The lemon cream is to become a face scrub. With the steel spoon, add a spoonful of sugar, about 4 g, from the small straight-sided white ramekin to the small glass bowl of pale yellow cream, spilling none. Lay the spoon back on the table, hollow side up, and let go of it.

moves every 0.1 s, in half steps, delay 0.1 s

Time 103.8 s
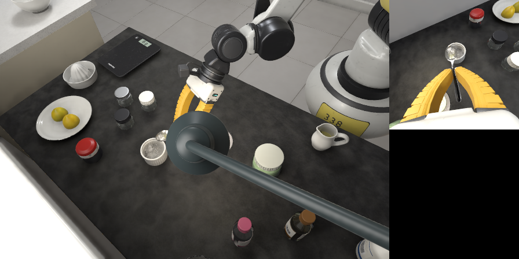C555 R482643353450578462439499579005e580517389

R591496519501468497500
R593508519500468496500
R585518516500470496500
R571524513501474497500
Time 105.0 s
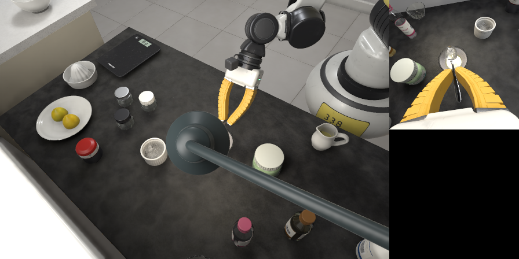C555 R510648358466579449416500555005e584515394

hold
R500498500509500501500
R501498497520502502500
R505496491537502504500
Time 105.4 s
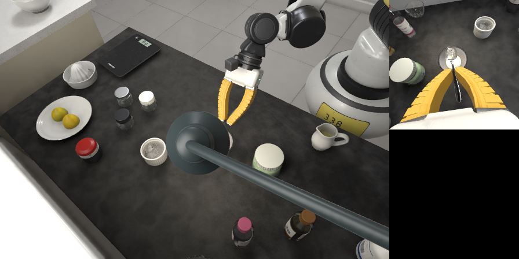C555 R510648358466582455417496555005e587513393

R505494487551504506500
R504492485559504510500
R504490483557504510500
R504490483553504512500
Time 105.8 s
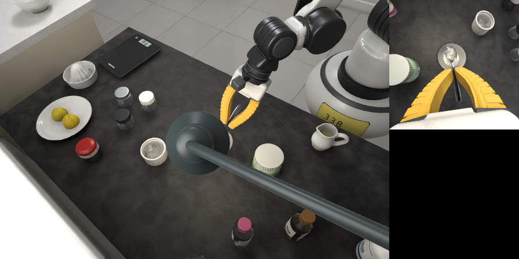C555 R511647355461591486418474551005e596511388

R504490483549502512500
R503490486545502513500
R503490488544500511500
R503492488542500512500
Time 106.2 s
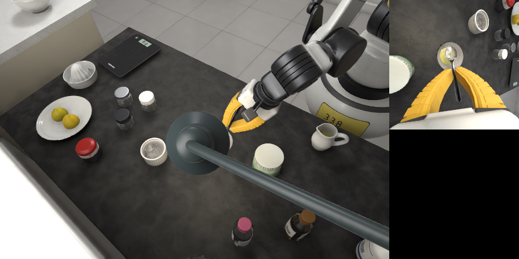C555 R511644352453587518423450539005e596512380

R503494486542500512500
R504494483542500512500
R504494485542502512500
R503496488540502511500
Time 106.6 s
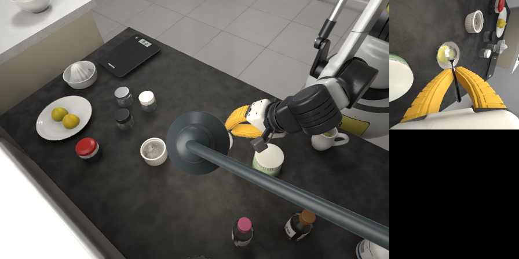C555 R512642349445570545429432519005e590518364

R503500488536500508500
R502500490525500507500
R502500495512502503500
hold
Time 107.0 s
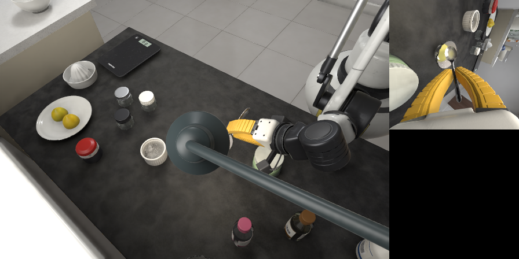C555 R513642347442558557433426506005e587524355

R500500500502500499500
hold
hold
R497498508488500497500
